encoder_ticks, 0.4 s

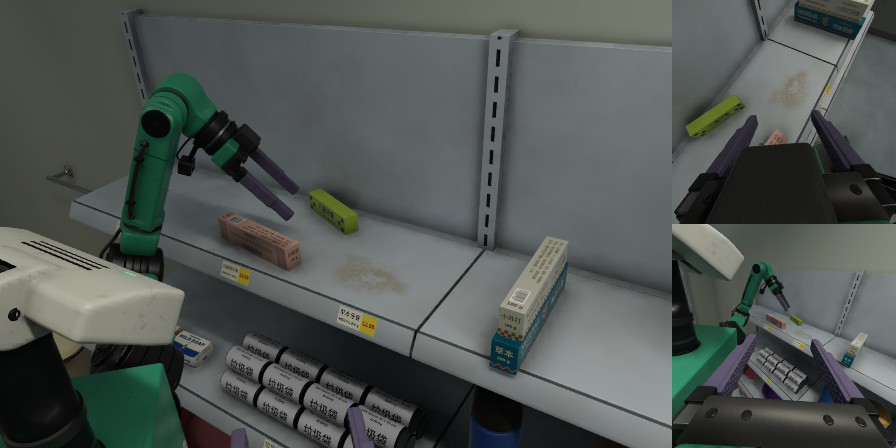R joints 44 34 11 124 -59 83 -13, 266 -75 1450, 3 100 -7, 100 -2 3, 80. L joints 126 104 -57 112 112 -115 6, 301 447 1392, 63 -14 -77, -20 -98 1, 80. Torso joints 890. Camera 270 -378 1810, 11 86 -50, 98 -17 -7
2551,2430,2170,3459,1381,2994,1899,80,3477,3237,1403,3327,3318,740,2120,80,890

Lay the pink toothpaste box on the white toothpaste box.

2547,2430,2171,3459,1380,2995,1896,80,3239,3369,1535,3138,3412,737,1758,80,890
